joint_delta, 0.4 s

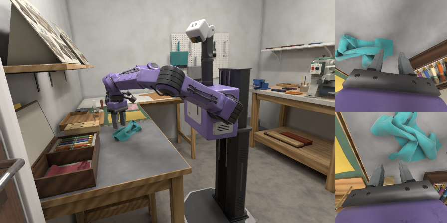R joints 131 29 52 85 -24 -97 63, 547 -164 87, 0 0 -100, -14 99 0, 42. L joints 122 10 68 76 -25 -101 48, 525 0 88, 2 1 -100, 66 75 2, 42. Torso joints 575. Base. Camera 487 905 376, -22 -94 -26, -97 24 -5

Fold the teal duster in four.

L500493501498512504511500 B500500500
